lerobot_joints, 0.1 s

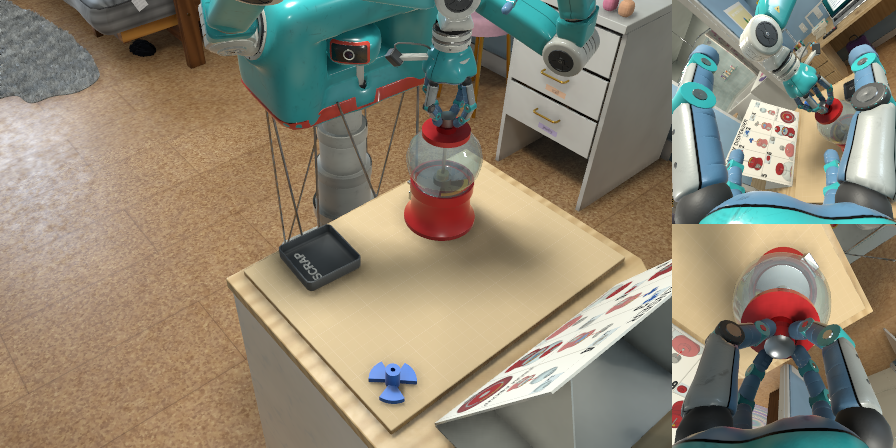R joints 131 40 -106 86 -48 78 139, 458 -74 239, 1 0 -100, -18 98 0, 24, tips 0 -19 124, 15 0 124, 0 19 125, -24 0 123. L joints 57 31 12 133 -95 80 -76, 374 118 410, 35 -93 -7, -94 -35 0, 126, tips 0 73 123, 73 0 123, 0 -73 123, -73 0 123. Torso joints 378. Camera 1170 -707 863, -64 37 -68, 53 85 -4
{"right_j1.pos": 130.6, "right_j2.pos": 40.1, "right_j3.pos": -105.9, "right_j4.pos": 85.8, "right_j5.pos": -47.8, "right_j6.pos": 77.9, "right_j7.pos": 138.8, "right_grip.pos": 19, "right_thumb_x.pos": 0.0, "right_thumb_y.pos": -18.9, "right_thumb_z.pos": 124.0, "right_index_x.pos": 15.1, "right_index_y.pos": 0.0, "right_index_z.pos": 124.0, "right_middle_x.pos": 0.0, "right_middle_y.pos": 18.6, "right_middle_z.pos": 124.6, "right_ring_x.pos": -24.4, "right_ring_y.pos": 0.0, "right_ring_z.pos": 123.4, "left_j1.pos": 56.7, "left_j2.pos": 31.0, "left_j3.pos": 11.7, "left_j4.pos": 132.6, "left_j5.pos": -95.4, "left_j6.pos": 80.1, "left_j7.pos": -76.3, "left_grip.pos": 100, "left_thumb_x.pos": 0.0, "left_thumb_y.pos": 72.7, "left_thumb_z.pos": 123.1, "left_index_x.pos": 72.8, "left_index_y.pos": 0.0, "left_index_z.pos": 123.1, "left_middle_x.pos": 0.0, "left_middle_y.pos": -72.8, "left_middle_z.pos": 123.1, "left_ring_x.pos": -72.8, "left_ring_y.pos": 0.0, "left_ring_z.pos": 123.1, "t1.pos": 377.7}

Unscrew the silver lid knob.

{"right_j1.pos": 127.3, "right_j2.pos": 41.0, "right_j3.pos": -100.8, "right_j4.pos": 86.1, "right_j5.pos": -51.8, "right_j6.pos": 80.2, "right_j7.pos": 116.2, "right_grip.pos": 11, "right_thumb_x.pos": 0.0, "right_thumb_y.pos": -11.9, "right_thumb_z.pos": 121.0, "right_index_x.pos": 8.1, "right_index_y.pos": 0.0, "right_index_z.pos": 120.0, "right_middle_x.pos": 0.0, "right_middle_y.pos": 8.6, "right_middle_z.pos": 119.6, "right_ring_x.pos": -16.4, "right_ring_y.pos": 0.0, "right_ring_z.pos": 120.4, "left_j1.pos": 56.6, "left_j2.pos": 31.0, "left_j3.pos": 11.7, "left_j4.pos": 132.5, "left_j5.pos": -95.4, "left_j6.pos": 80.1, "left_j7.pos": -76.4, "left_grip.pos": 100, "left_thumb_x.pos": 0.0, "left_thumb_y.pos": 72.7, "left_thumb_z.pos": 123.1, "left_index_x.pos": 72.8, "left_index_y.pos": 0.0, "left_index_z.pos": 123.1, "left_middle_x.pos": 0.0, "left_middle_y.pos": -72.8, "left_middle_z.pos": 123.1, "left_ring_x.pos": -72.8, "left_ring_y.pos": 0.0, "left_ring_z.pos": 123.1, "t1.pos": 377.6}
